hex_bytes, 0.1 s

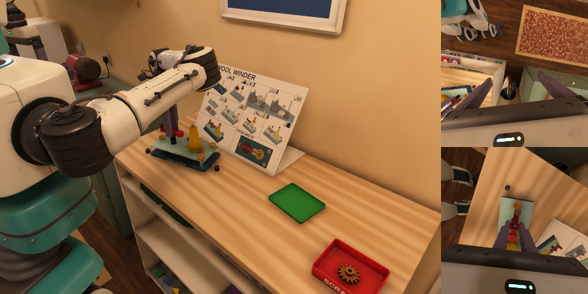R -191 517 910, 0 100 0, 46 0 89, 26. L -630 321 949, 0 100 0, -89 0 46, 128. Base. Camera 1454, -2 54 84, 100 3 0

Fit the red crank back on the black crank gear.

7FF80081D800800800FFF800800800800800800000800800800
